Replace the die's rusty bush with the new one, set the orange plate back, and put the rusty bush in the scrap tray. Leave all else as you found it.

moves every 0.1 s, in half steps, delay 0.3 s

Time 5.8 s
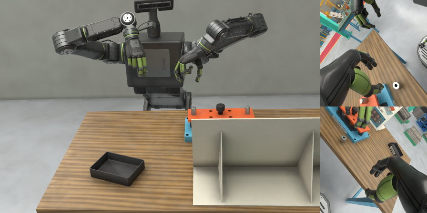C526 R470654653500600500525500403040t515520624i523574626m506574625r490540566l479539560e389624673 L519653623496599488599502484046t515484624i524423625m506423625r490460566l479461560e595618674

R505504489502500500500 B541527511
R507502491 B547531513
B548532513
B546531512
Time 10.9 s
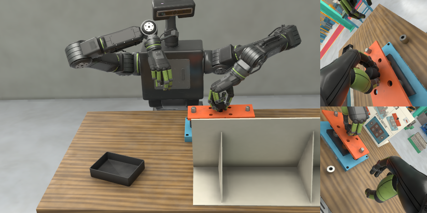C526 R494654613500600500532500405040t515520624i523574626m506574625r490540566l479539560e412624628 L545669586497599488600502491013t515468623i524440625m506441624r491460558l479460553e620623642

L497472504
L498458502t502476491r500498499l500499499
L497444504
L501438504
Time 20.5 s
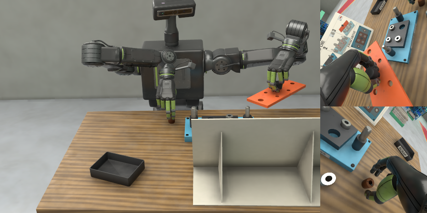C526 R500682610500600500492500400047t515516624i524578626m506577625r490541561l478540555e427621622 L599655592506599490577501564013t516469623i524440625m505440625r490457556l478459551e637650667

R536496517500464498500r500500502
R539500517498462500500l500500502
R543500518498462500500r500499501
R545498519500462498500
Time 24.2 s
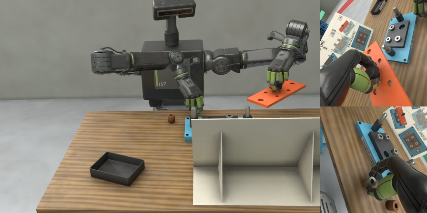C526 R524687618500600500556500417025t515526625i524566626m506565626r490540566l478540559e436629616 L599655592506599490577501564013t516469623i524440625m505440625r490457556l478459551e637650667

R498482502t501511497i499494498m500495498r500500497l501500498
R498466500t501512497m500494498r500500497l501501498
R504450489t502513497i499493498m500494498l500500498
R513442476500494500500t502514496i498492498m500493497r500500497l500500498
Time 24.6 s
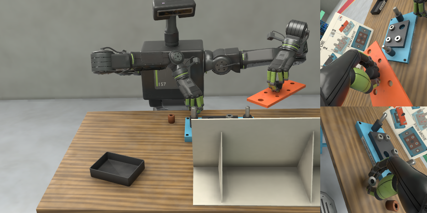C526 R524687618500600500556500417022t515528624i524565626m506565625r490540563l479540557e436629616 L599655592506599490577501564013t516469623i524440625m505440625r490457556l478459551e637650667

R523448455500482500500t502516496i498491498l500500498
R530462436500470498500t502517495i498490497m500492497r500501497l500501498
R537472421500466498500t502518494m500492497l500501498
R540476416498466498500r500501498
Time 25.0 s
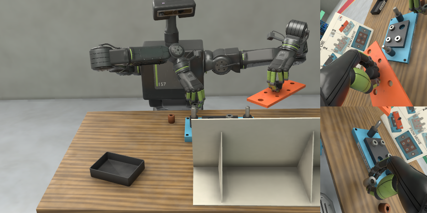C526 R525677615500600500557500418021t515529624i524564625m506565625r490540560l479540554e436626617 L599654592506599490577501564013t516469623i524440625m505440625r490457556l478459551e637650667

R533488433498472498500r500501499l500501499
R523502455498480498500
R510516477
R501524492498496500500t502518495r500501499
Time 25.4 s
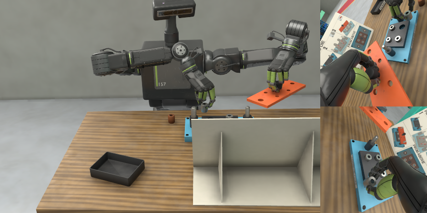C526 R534671597500600501576501435020t515529624i524564625m506565625r490541557l478541552e439633614 L599655592507599490577501564013t516469623i524440625m505440625r490457556l478459551e637650667

R498516502
hold
hold
hold
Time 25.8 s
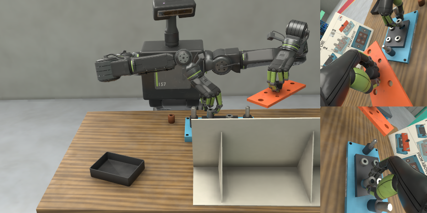C526 R537674592500600500581500441020t515529624i524564625m506565625r490542557l478542551e440636613 L599655592506599490577501564013t516469623i524440625m505440625r490457556l478459551e637650667

R497498504
R497498504500502498500
R497500504
R497504504500500498500
R497508504
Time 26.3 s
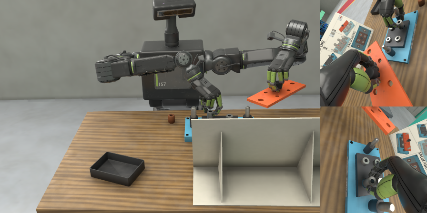C526 R537675592500600500581500441021t515529624i524564625m506565625r490542556l478542551e440636613 L599655592506599490577501564013t516469623i524440625m505440625r490457556l478459551e637650667

R497508504
R497508504
R497508504
R497508504
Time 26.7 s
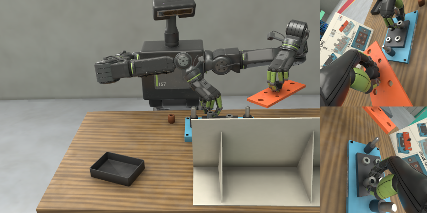C526 R537677592501600501580499440021t515529624i524564625m506565625r490542556l478542551e440638612 L599655592506599490577501564013t516469623i524440625m505440625r490457556l478459551e637650667

R497508504
R497508504
R497506504
hold
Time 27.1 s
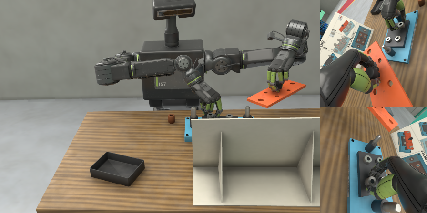C526 R537679592501600501580500440021t515529624i524564625m506565625r490542556l478542551e440639612 L599655592506599490577501564013t516469623i524440625m505440625r490457556l478459551e637650667

hold
R498496502
hold
hold
R497498504
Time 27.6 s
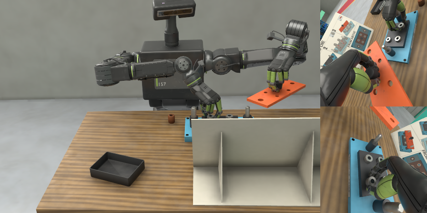C526 R537681592501600501580499440020t515529624i524564625m506565625r490542556l478542551e440639612 L599654592506599490577501564013t516469623i524440625m505440625r490457556l478459551e637650667

Rt503516495r500501500
R497500504t501507498i499496499m500497499
R497502504500502500500t500499500i500501500m500501500r500499500
Rt500498500i500503500m500503500r500499500
R497502504500502500500t500496500i500504500m500505500
R497500504500504500500t500491500i500509500m500509500r500499502l500499501
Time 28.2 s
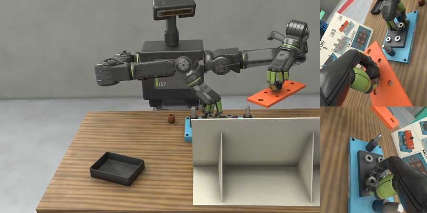C526 R537681592501600501580499440022t515528624i524564625m506565625r490543556l478542551e440639612 L599655592506599490577501564013t516469623i524440625m505440625r490457556l478459551e637650667

Rt500490500i500510500m500507500r500499506l500500503
R497490504t500491500i500509500r500499506l500499504
R497476504i500506500m500501501r500499503l501497504
R497454504t499500500i500501500r500500502l501498505
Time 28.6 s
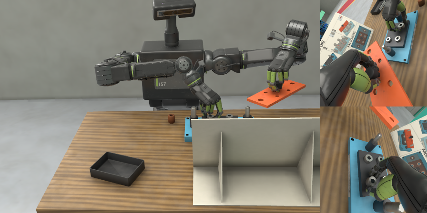C526 R537681592501600501579500438034t515523624i524570625m506572625r490541557l478541552e440639612 L599655592506599490577501564013t516469623i524440625m505440625r490457556l478459551e637650667

R495436503t500503500i500498500r500500502
R489426506i500497500r499500503
R482428511l500500501
R473440513r500500502l500500501
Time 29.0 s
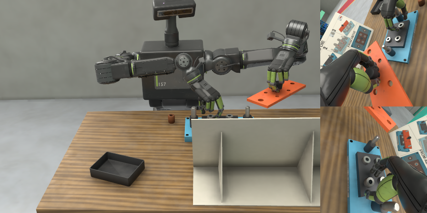C526 R537676592501600501579500438045t515516624i524577625m506574625r490540562l479539557e440637613 L599655592506599490577501564013t516469623i524440625m505440625r490457556l478459551e637650667

R466460516500502500500i500499500
R466476518500514500500
R471488515500526500500
R473498515500532502500 L487488504498504500500
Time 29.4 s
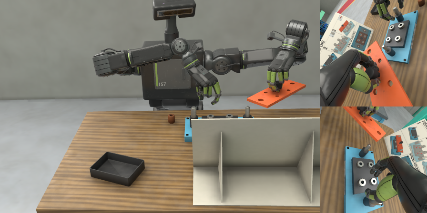C526 R533661594501600501579499438040t515519624i524574625m506574626r490540565l478539559e437629616 L599655592506599490577502564013t516469623i524440625m505440625r490457556l478459551e637650667

R471504515500536502500 L473490501498510500500
R468508517500536500500 L449490499500520500500
R466512516500534500500 L430492495500530500500
R462516519500534502500 L416494493500536500500
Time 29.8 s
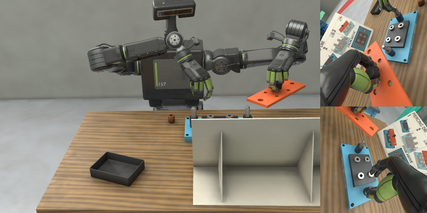C526 R527659597501600501568500426040t515519624i524574625m506574626r490540566l478539560e434626618 L599655592506599490577502563013t516468623i524440625m505440625r490457556l478459551e637650667

R459520521500534502500 L414496492500536502500
R457526523500534502500 L414494494498536502500
R457530523500536502500 L414494494498538502500
R455532524500536502500 L414494494500538502500
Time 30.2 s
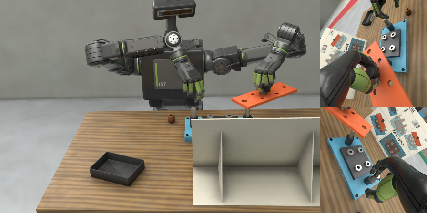C526 R519663600501600500543500410040t515519624i524574625m506574626r490540566l478539560e430621621 L583656590504599489590501543013t516468623i524440625m505440625r490457556l478459551e634636663

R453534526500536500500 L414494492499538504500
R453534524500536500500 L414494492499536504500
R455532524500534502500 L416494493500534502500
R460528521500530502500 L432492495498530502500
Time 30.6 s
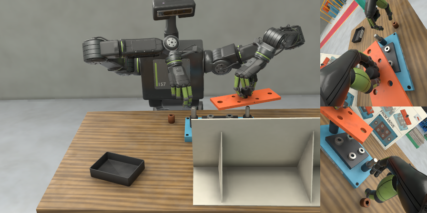C526 R510670605501600500518500402040t515519624i524574625m506574626r490540566l478539560e428619623 L564658588501599488599501517013t516468623i524440625m505440625r490457556l478459551e627625654

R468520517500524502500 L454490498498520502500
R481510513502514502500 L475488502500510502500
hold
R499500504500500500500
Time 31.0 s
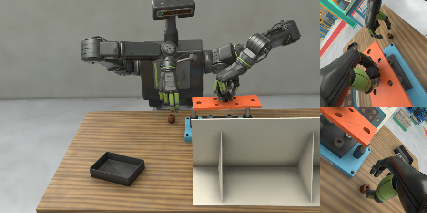C526 R501677609501600500493500400040t515519624i524574625m506574626r490540566l478539560e427619623 L548659586497599488600502493013t516468623i524440625m505440625r490457556l478459551e619619644

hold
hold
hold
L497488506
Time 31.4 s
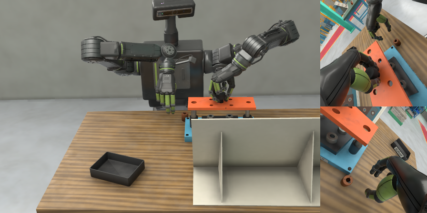C526 R500678610500600500489500401040t515519624i524574625m506574626r490540566l478539560e427619623 L546659586496599489599503490013t516468623i524440625m505440625r490457556l478459551e618619643

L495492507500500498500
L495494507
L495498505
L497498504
